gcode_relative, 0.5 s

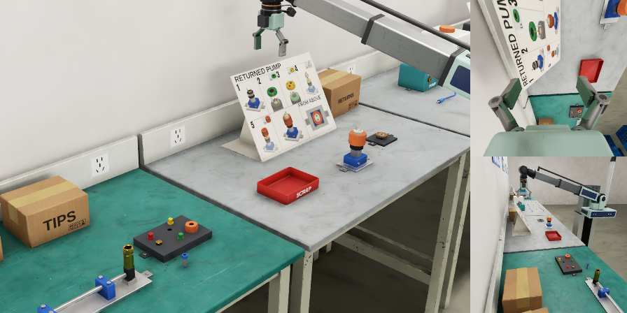R 213 -873 346, 0 0 -100, 0 100 0, 96. Base. Camera 1779 539 949, -64 -64 -42, -71 70 2

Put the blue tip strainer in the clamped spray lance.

M100 (base) 26.2 0.7 0.0
